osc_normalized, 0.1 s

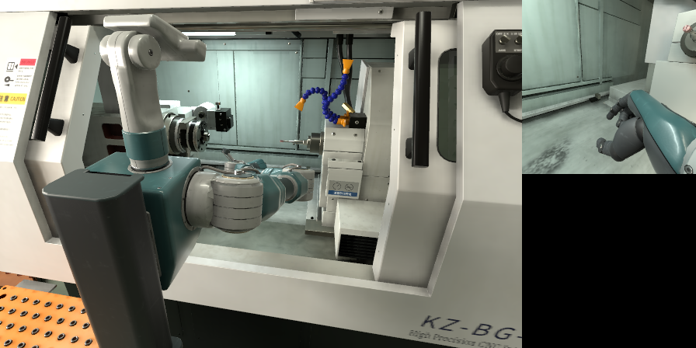R 753 -61 936, 70 11 -70, 50 -78 38, 23, tips 15 20 124, 15 72 125, 6 43 75, -10 40 66, -22 39 60. Camera -407 -310 1480, 89 18 -42, 19 -98 0

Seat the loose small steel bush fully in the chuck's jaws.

[-0.004, 0.002, -0.063, 0.000, 0.000, 0.000, 0.53, 0.000, 0.000, 0.000, 0.000, 0.000, 0.000, 0.000, 0.000, 0.000, 0.000, 0.000, 0.000, 0.000, 0.000, 0.000]
